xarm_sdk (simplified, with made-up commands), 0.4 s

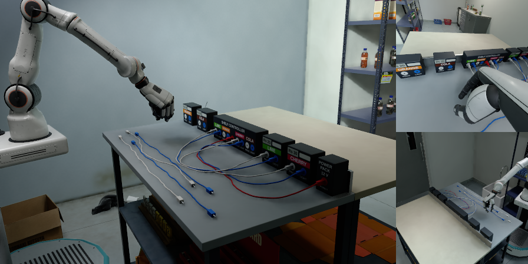R 595 -217 105, 18 36 -92, 67 -73 -16, 7, tips 22 46 176, 23 87 178, 8 62 106, -14 57 94, -31 55 84. Base. Camera -208 -1604 492, 56 78 -28, 80 -60 -4
arm.set_servo_cartesian([595.4, -217.0, 104.7, -170.2, -21.6, 38.8])
arm.set_gripper_position(44)
arm.move_thumb(21.6, 46.1, 176.5)
arm.move_index(22.5, 86.8, 178.2)
arm.move_middle(8.4, 62.0, 105.8)
arm.move_ring(-13.8, 56.7, 93.6)
arm.move_little(-30.6, 55.2, 84.3)
base.move(0.0, 0.0, 0.0)

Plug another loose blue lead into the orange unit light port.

arm.set_servo_cartesian([566.7, -183.1, 98.7, -172.5, -21.8, 52.2])
arm.set_gripper_position(46)
arm.move_thumb(21.5, 45.4, 176.9)
arm.move_index(22.3, 86.6, 178.2)
arm.move_middle(8.3, 61.9, 105.9)
arm.move_ring(-13.9, 57.2, 93.3)
arm.move_little(-30.3, 55.1, 84.3)
base.move(0.1, 0.0, 0.0)
